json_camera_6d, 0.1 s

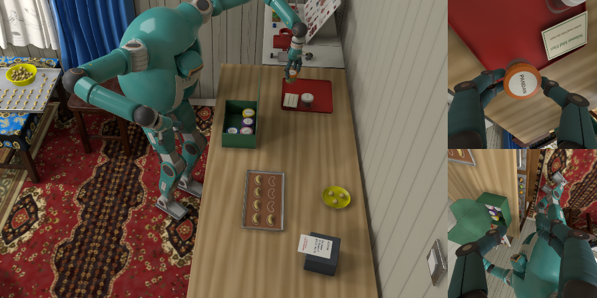R -200 -72 1919, 32 18 93, -93 23 27, 52, tips 0 -35 146, 12 34 147, -12 34 147. L 335 -374 2450, -9 79 61, -60 44 -66, 52, tips 0 35 145, 12 -35 147, -12 -34 147. Base. Camera 1573, 0 -70 -71
{"right": {"position": [-0.200, -0.072, 1.919], "rotation": [0.166, 0.957, -0.238, -0.934, 0.231, 0.274], "gripper": 0.052, "thumb": [0.000, -0.035, 0.146], "index": [0.012, 0.034, 0.147], "middle": [-0.012, 0.034, 0.147]}, "left": {"position": [0.335, -0.374, 2.450], "rotation": [0.794, 0.428, -0.432, -0.601, 0.444, -0.664], "gripper": 0.052, "thumb": [0.000, 0.035, 0.145], "index": [0.012, -0.035, 0.147], "middle": [-0.012, -0.034, 0.147]}, "base": [0.000, 0.000, 0.000]}

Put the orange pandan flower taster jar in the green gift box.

{"right": {"position": [-0.200, -0.072, 1.919], "rotation": [0.166, 0.957, -0.238, -0.934, 0.231, 0.274], "gripper": 0.052, "thumb": [0.000, -0.035, 0.146], "index": [0.012, 0.034, 0.147], "middle": [-0.012, 0.034, 0.147]}, "left": {"position": [0.330, -0.403, 2.419], "rotation": [0.794, 0.432, -0.428, -0.600, 0.445, -0.665], "gripper": 0.037, "thumb": [0.000, 0.025, 0.144], "index": [0.012, -0.026, 0.146], "middle": [-0.012, -0.026, 0.146]}, "base": [0.000, 0.000, 0.000]}
